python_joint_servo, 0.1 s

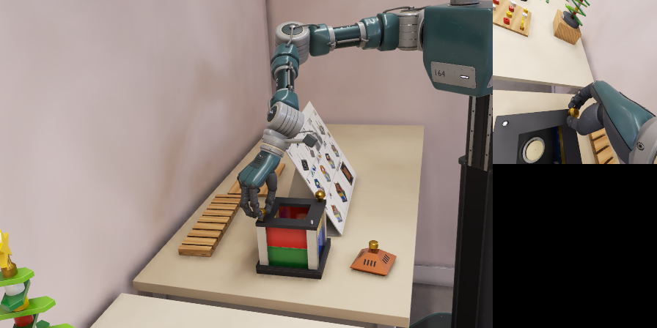R joints 91 28 -115 82 56 -44 69, 665 -56 164, 0 1 -100, 99 14 0, 16, tips 14 31 124, 23 60 126, 6 64 125, -10 43 56, -22 42 51. Torso joints 815. Base. Camera 1222 891 714, -45 -81 -36, -85 51 -9
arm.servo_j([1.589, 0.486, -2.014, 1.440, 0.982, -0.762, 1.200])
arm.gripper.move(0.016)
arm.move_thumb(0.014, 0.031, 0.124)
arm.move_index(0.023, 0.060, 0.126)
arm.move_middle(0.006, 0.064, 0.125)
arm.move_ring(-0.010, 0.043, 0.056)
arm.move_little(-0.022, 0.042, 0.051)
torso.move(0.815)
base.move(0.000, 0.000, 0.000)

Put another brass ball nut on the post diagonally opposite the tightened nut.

arm.servo_j([1.550, 0.401, -1.979, 1.402, 0.909, -1.027, 1.555])
arm.gripper.move(0.001)
arm.move_thumb(0.018, 0.052, 0.116)
arm.move_index(0.021, 0.048, 0.121)
arm.move_middle(0.006, 0.050, 0.119)
arm.move_little(-0.021, 0.042, 0.051)
torso.move(0.823)
